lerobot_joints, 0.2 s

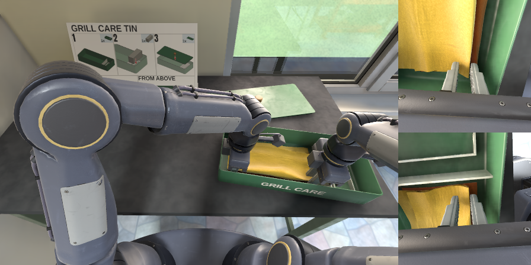R joints 22 -7 5 124 -22 59 -85, 290 -329 857, 0 0 -100, -98 17 0, 18. L joints -46 39 8 95 -19 63 145, 329 -108 857, 0 0 -100, -98 17 0, 19. Torso joints 370. Base. Head 0 52. Camera 47 -1 1377, 62 0 -78, 0 -100 0
{"right_j1.pos": 21.5, "right_j2.pos": -7.0, "right_j3.pos": 5.3, "right_j4.pos": 124.0, "right_j5.pos": -21.9, "right_j6.pos": 58.9, "right_j7.pos": -85.4, "right_grip.pos": 17, "left_j1.pos": -46.2, "left_j2.pos": 39.2, "left_j3.pos": 8.4, "left_j4.pos": 95.4, "left_j5.pos": -19.4, "left_j6.pos": 63.3, "left_j7.pos": 144.9, "left_grip.pos": 17, "t1.pos": 369.9, "forward.pos": 0.0, "left.pos": 0.0, "turn_left.pos": 0.0, "pan.pos": -0.1, "tilt.pos": 51.6}

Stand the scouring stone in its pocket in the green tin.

{"right_j1.pos": 20.2, "right_j2.pos": -10.5, "right_j3.pos": 6.3, "right_j4.pos": 119.8, "right_j5.pos": -20.0, "right_j6.pos": 66.7, "right_j7.pos": -86.5, "right_grip.pos": 17, "left_j1.pos": -46.9, "left_j2.pos": 36.4, "left_j3.pos": 9.0, "left_j4.pos": 91.9, "left_j5.pos": -18.0, "left_j6.pos": 69.6, "left_j7.pos": 143.8, "left_grip.pos": 17, "t1.pos": 370.0, "forward.pos": 0.0, "left.pos": 0.2, "turn_left.pos": 0.0, "pan.pos": -0.1, "tilt.pos": 51.6}
